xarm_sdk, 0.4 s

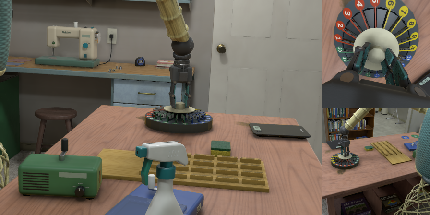R 854 37 857, 0 0 -100, 97 -23 0, 42. Base. Camera -16 -1784 1271, 39 90 -21, 92 -39 4
arm.set_servo_cartesian([853.9, 37.1, 857.4, -180.0, -0.1, 76.5])
arm.set_gripper_position(316)
base.move(0.0, 0.0, 0.0)

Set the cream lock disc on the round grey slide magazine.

arm.set_servo_cartesian([854.4, 37.9, 858.2, -180.4, -0.4, 27.9])
arm.set_gripper_position(196)
base.move(-0.1, 0.0, 0.0)
